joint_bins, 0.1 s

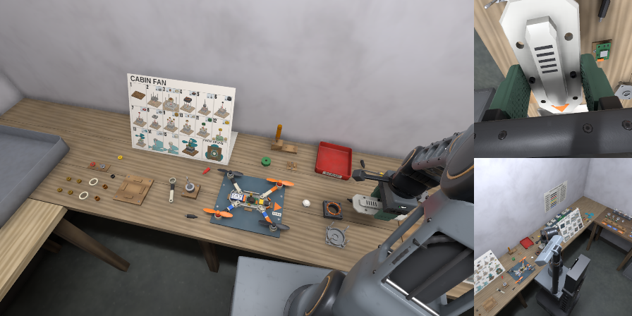R joints 32 15 126 1 39 -118, 360 -185 157, 0 1 -100, 100 -8 0, 57. Torso joints 527. Base. Head 8 52. Camera 14 177 748, 61 9 -79, 14 -99 0

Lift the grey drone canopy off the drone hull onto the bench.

132 143 126 128 115 124 128 128 128 128 128 128 128
